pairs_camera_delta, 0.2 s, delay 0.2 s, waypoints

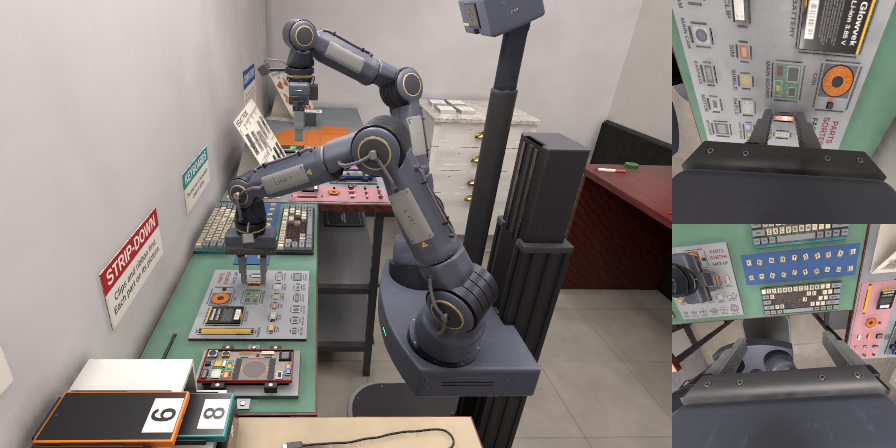R -92 -240 1120, -3 90 44, -4 -44 90, 110. L -194 126 1033, -3 90 44, -100 -2 -4, 34. Base. Camera 604, 3 -90 -44

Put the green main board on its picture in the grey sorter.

R: position x=+0 y=+0 z=+0 rotation rx=+0.0 ry=+0.0 rz=+0.1 | L: position x=+0 y=-7 z=-18 rotation rx=+0.1 ry=-0.1 rz=+0.2 grip=-22 | base forward=+0 left=+0 turn_left=+0.0
